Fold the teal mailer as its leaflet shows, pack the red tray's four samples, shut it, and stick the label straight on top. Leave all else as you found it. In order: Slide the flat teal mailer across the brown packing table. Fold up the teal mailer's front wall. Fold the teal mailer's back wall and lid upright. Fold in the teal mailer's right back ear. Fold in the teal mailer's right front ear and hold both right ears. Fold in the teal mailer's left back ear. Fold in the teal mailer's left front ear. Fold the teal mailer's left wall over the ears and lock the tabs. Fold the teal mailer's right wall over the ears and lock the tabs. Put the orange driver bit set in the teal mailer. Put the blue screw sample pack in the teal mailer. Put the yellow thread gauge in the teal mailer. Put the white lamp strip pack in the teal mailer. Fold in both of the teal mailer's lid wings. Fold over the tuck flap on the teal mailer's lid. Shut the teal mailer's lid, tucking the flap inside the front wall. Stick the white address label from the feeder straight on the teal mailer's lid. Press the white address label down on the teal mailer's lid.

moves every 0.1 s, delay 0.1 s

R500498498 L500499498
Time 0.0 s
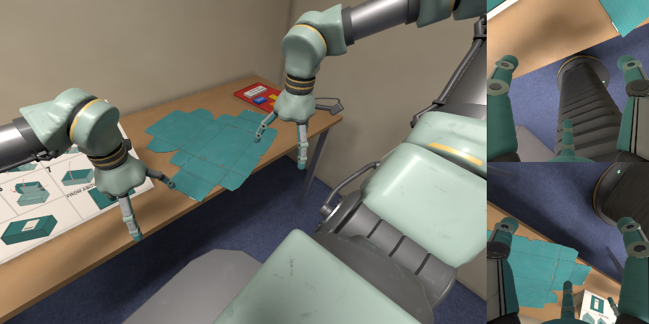C545 R531584353500600500429500429142t500418647i571541647m429541647e588497321 L439602318500600500571500571142t500582647i571459647m429459647e398539261 E455545

B500498501
B499494502
R501499499 B498487504
B498479506
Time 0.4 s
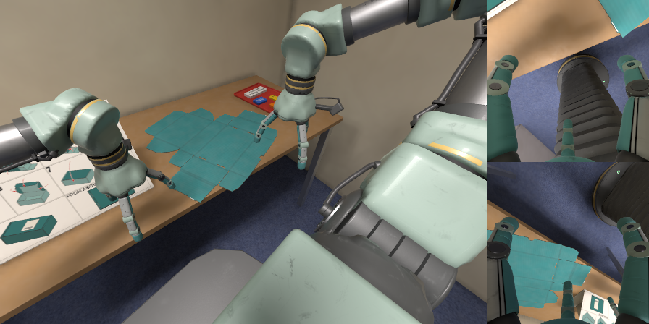C545 R531584353500600500429500429142t500418647i571541647m429541647e588497321 L440602318500600500571500571142t500582647i571459647m429459647e398539261 E455545

B497472508
B496466510
B496460512
B496455514
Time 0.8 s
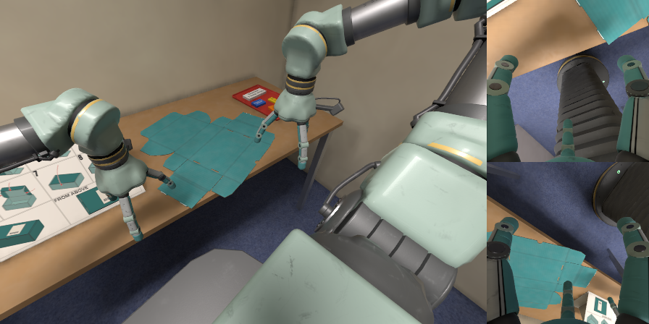C545 R531584353500600500429500429142t500418647i571541647m429541647e588497322 L440602318500600500571500571142t500582647i571459647m429459647e398539261 E455545

B495450516
B494445517
B494441518
B494438518
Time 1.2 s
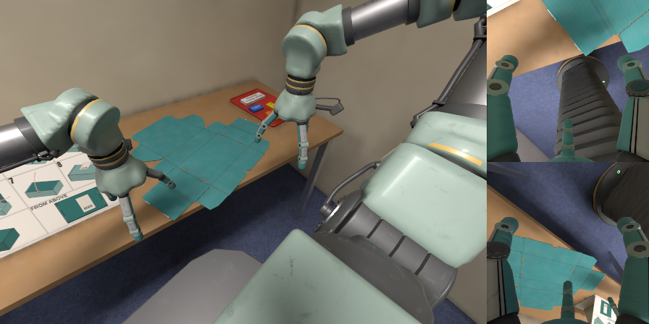C545 R531584353500600500429500429142t500418647i571541647m429541647e588497322 L440602318500600500571500571142t500582647i571459647m429459647e399539261 E455545

B493436519
B493434520
B493434521
B494433520
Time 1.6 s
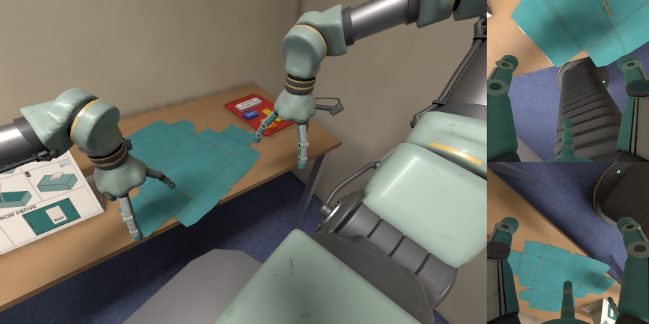C545 R531584353500600500429500429142t500418647i571541647m429541647e586497319 L439602318500600500571500571142t500582647i571459647m429459647e396539260 E455545

B494434520
B494435520
B493438519
B493440518
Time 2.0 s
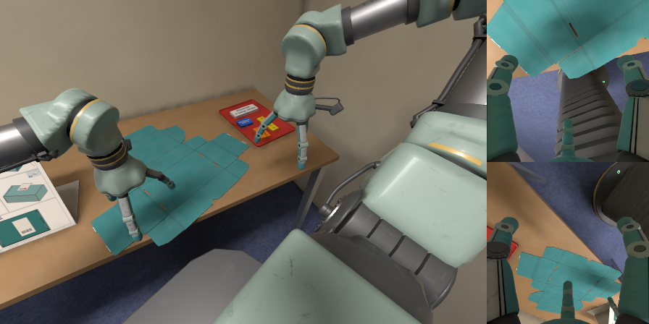C545 R531585353500600499429499429142t500418647i571541647m429541647e585497319 L439602318500600500571500571142t500582647i571459647m429459647e395539259 E455545

L500498498 B494444517
B495448516
B495453514
B496458513
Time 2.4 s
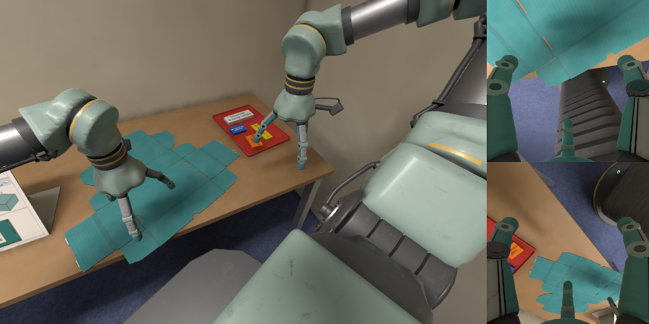C545 R531585353500600499429499429142t500418647i571541647m429541647e587497321 L439602318500600500571500571142t500582647i571459647m429459647e397539260 E455545

B496464511
B497470509
B497477507
B498484505
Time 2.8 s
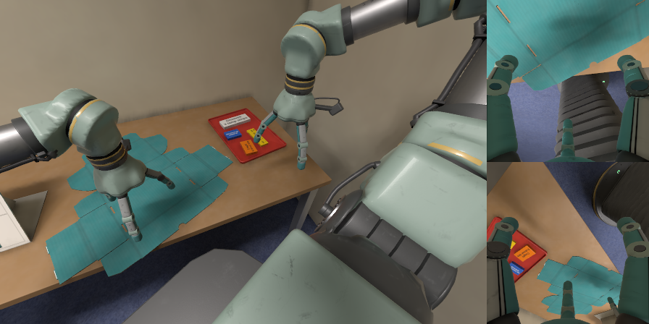C545 R531585352500600499429499429142t500418647i571541647m429541647e587497321 L439602317500600500571500571142t500582647i571459647m429459647e397539260 E455545

B499491503
hold
hold
hold
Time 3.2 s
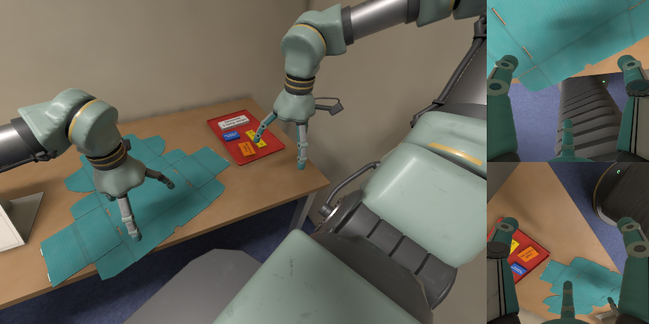C545 R531584352500600499429500429142t500418647i571541647m429541647e587497321 L439602317500600500571500571142t500582647i571459647m429459647e397539260 E455545

hold
hold
E501500
E517503
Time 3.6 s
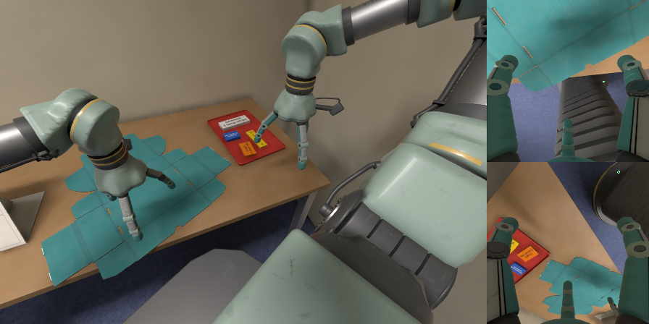C545 R531585353500600499429500429142t500418647i571541647m429541647e588497321 L440602318500600500571500571142t500582647i571459647m429459647e398539261 E455545

E545509
E577515
E596519
E594519
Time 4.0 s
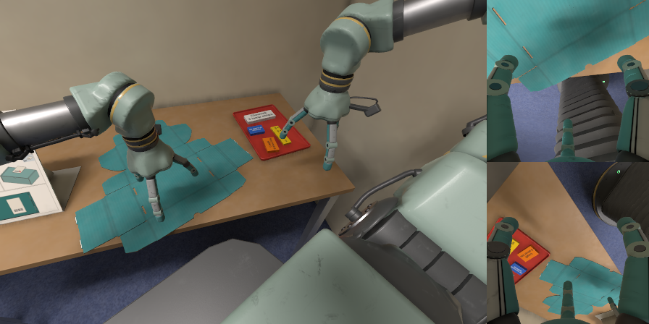C547 R553584345500600500417500444142t500418647i571541647m429541647e603496304 L457602328500600500583500556142t500582647i571459647m429459647e406538280 E465547

E569514
hold
hold
hold
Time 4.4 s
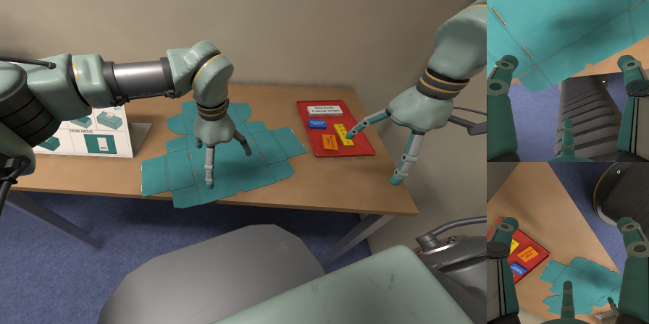C551 R584583326500600500405500470142t500418647i571541647m429541647e620495272 L487600337500600500595500530142t500582647i571459647m429459647e424537306 E482550

hold
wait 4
R500499500501500501500
R502500501501501502500
R505501504502502503500
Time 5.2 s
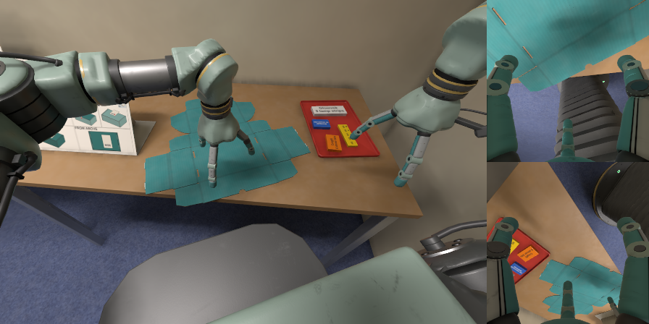C551 R585583326499600500404499470142t500418647i571541647m429541647e621496271 L487600337500600500596500530142t500582647i571459647m429459647e424537306 E482550

R507502506503503505500e513516496
R508503509505503507500e518522494
R510505511505503508500e522529493
R510507513506503509500e522532494
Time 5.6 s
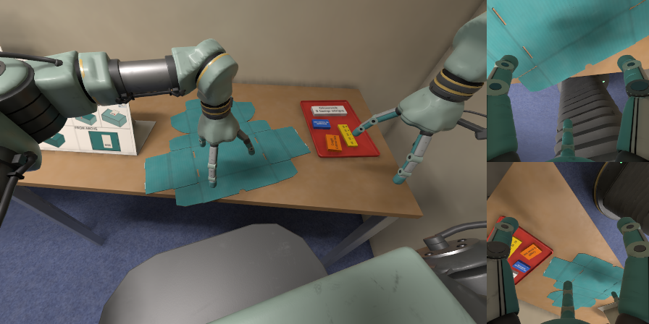C551 R587584329492600505404493473142t500418647i571541647m429541647e626502269 L487600337500600500596500530142t500582647i571459647m429459647e424537306 E482550

R510510515506503510500e522537496
R508513518507503511500e522542497
R507516521507503512500e521546501
R503519523507502512500e520552505
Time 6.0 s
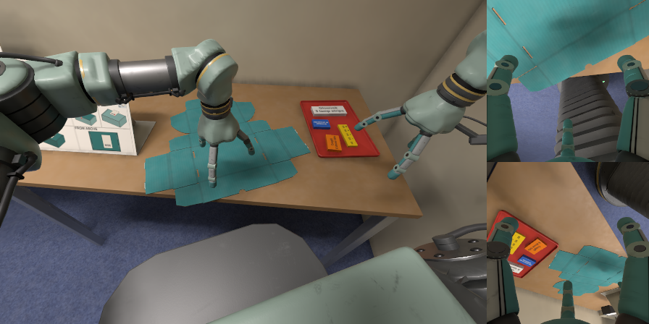C551 R590588336480597512404483476142t500418647i571541647m429541647e633514267 L487600337500600500596500530142t500582647i571459647m429459647e424537306 E482550

R499521526507501513500e517555510
R493523530507499512500e514558515
R487525533507497512500e509560522
R480525536507495511500e503558530
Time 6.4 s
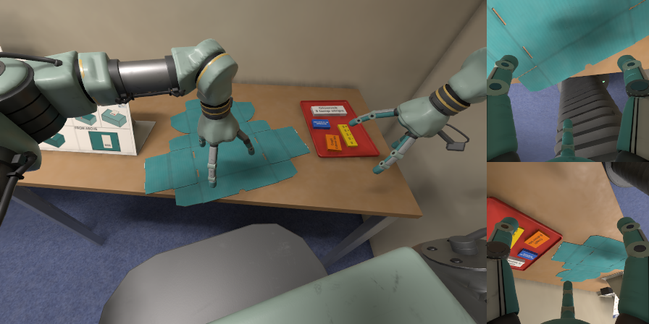C551 R589595344467593519407472475142t500418647i571541647m429541647e637528269 L487600337500600500596500530142t500582647i571459647m429459647e424537306 E482550

R472523539507494510500e498555536
R465520542507492508500
R458516544508490507500
R453512545508489505500e479536551 Le502501500
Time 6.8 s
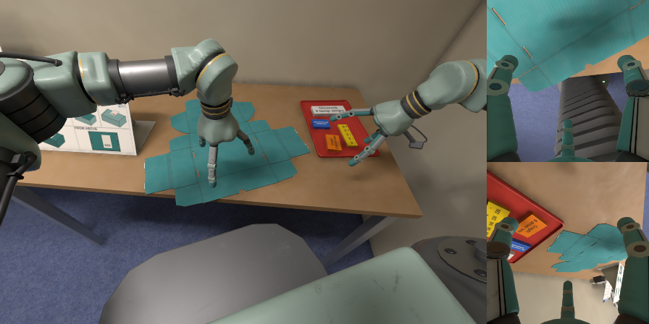C551 R578604360454586523414464464142t500418647i571541647m429541647e636549283 L487600337500600500596500530142t500582647i571459647m429459647e424537306 E482550

R449507545509488503500e475526553
R445501545510487500500e469516556
R442497545511486497500e464508558
R442494543512485495500e462503554
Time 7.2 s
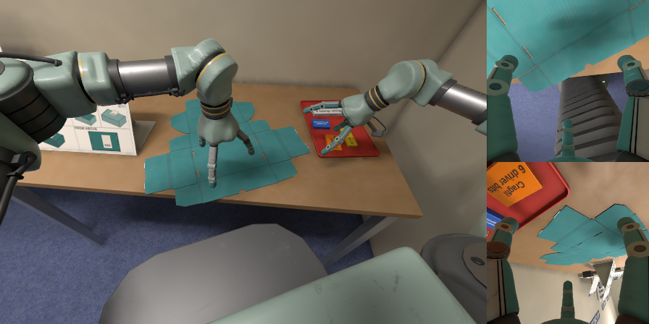C551 R561606375449583524421467448142t500418647i571541647m429541647e627557300 L487600337500600500596500530142t500582647i571459647m429459647e424537306 E482550

R445492541513485492500e460495551
R448490539514485490500e459488547
R452489536515486488500e458481544
R458489533515486487500e459477538 Le503501501
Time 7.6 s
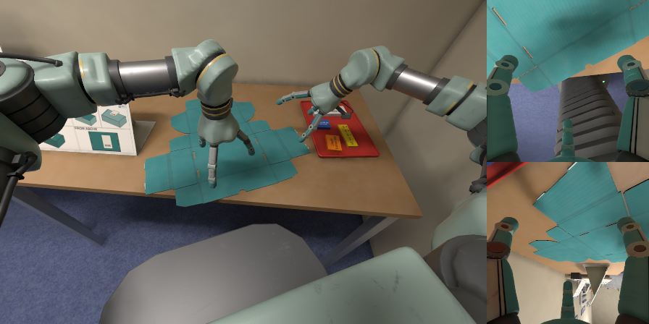C551 R544604389453584527430483431142t500418647i571541647m429541647e614554316 L487601337500600500596500530142t500582647i571459647m429459647e424537306 E482550

R464488530515487486500e461474532
R471488527514489486500e464475527
R476487525514490487500e467475522
R481486522513491488500e470476518
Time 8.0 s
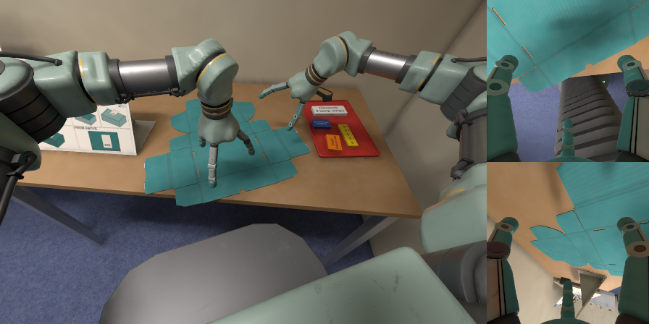C551 R534601399462586535439506421142t500418647i571541647m429541647e603545325 L487601337500600500596500530142t500582647i571459647m429459647e424537306 E482550

R485487519511492489500e474480514
R489487515509494490500e477481511
R492488512508495492500
R494490508506497494500
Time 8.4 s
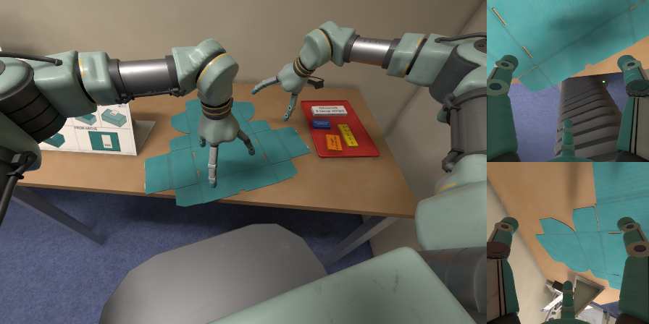C551 R530597405469585542448522418142t500418647i571541647m429541647e596538329 L488600337500600500596500530142t500582647i571459647m429459647e424537306 E482550

R497493505504498496500
hold
R499497500
hold
